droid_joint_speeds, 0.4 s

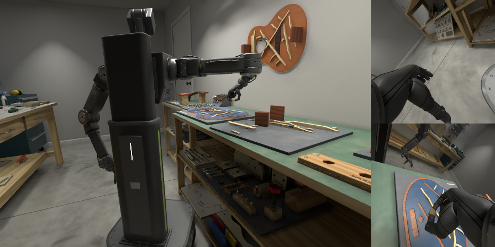R joints 86 98 -91 97 127 -78 -83, 357 -460 900, 0 0 -100, 25 97 0, 5, tips 15 26 90, 15 50 91, 5 38 54, -8 35 48, -18 34 44. L joints 8 43 -112 78 135 69 -31, 128 289 436, 6 5 -100, -98 -21 -7, 81, tips 13 10 103, 18 -89 104, 3 -90 105, -11 -90 102, -24 -88 86. Torso joints 641. Base. Camera -876 -405 1035, 95 21 -22, 20 -98 -5

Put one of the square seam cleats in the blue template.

[0.00, 0.01, 0.00, 0.01, 0.00, 0.00, 0.00, 1.00, 0.000, 0.000, 0.000, 0.002, -0.004, -0.001, 0.000, 0.000, 0.000, 0.000, 0.000, 0.000, 0.000, 0.000, 0.000, 0.00, 0.00, 0.00, 0.00, 0.00, 0.00, 0.00, 0.00, 0.000, 0.000, 0.000, 0.000, 0.000, 0.000, 0.000, 0.000, 0.000, 0.000, 0.000, 0.000, 0.000, 0.000, 0.000, 0.000, 0.017, 0.012, 0.139]
